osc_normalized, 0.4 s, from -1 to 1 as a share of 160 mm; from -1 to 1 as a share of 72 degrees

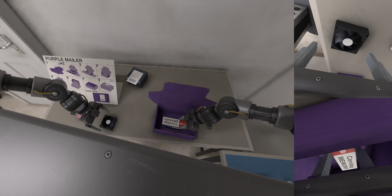R 397 -127 834, -2 44 -90, -100 -4 0, 49. L 294 323 875, 0 -40 -91, 100 -1 0, 108. Base. Camera 115 16 1552, 49 12 -86, 24 -97 0

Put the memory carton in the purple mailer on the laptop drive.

[0.001, 0.001, -0.003, -0.002, 0.003, 0.000, -0.23, 0.000, 0.000, 0.000, 0.000, 0.000, 0.000, -0.96, 0.000, 0.000, 0.000]
